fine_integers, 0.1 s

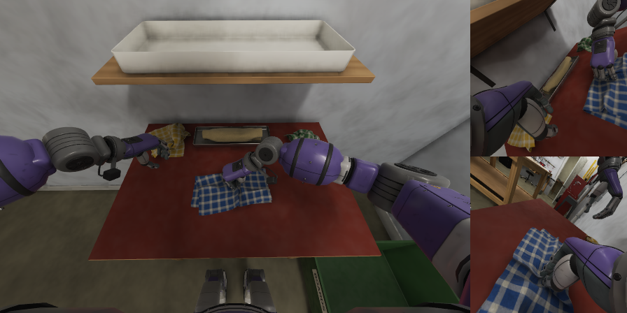R 355 6 16, 0 2 -100, -6 100 2, 0, tips 13 37 124, 24 46 124, 3 48 124, -13 47 122. L 390 248 138, 9 -5 -99, -85 52 -10, 25, tips 15 -27 124, 21 -66 125, 4 -67 125, -13 -67 122. Base. Head 0 54. Camera 96 0 568, 58 0 -81, 0 -100 0
35532,620,1593,973,-31383,-289,0,1332,3663,12438,2353,4601,12429,330,4757,12384,-1287,4714,12194,38951,24754,13808,-15118,26899,-1385,2458,1537,-2690,12432,2119,-6642,12542,400,-6655,12502,-1259,-6659,12174,0,0,0,-10,9485

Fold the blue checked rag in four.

35535,561,1437,979,-31368,-299,0,1733,6014,11504,1957,3576,11950,416,4296,12150,-1287,4756,12155,38983,24762,13788,-15120,26901,-1383,2442,1526,-2695,12421,2117,-6628,12539,391,-6708,12517,-1232,-6688,12171,-24,-1,0,-19,9471
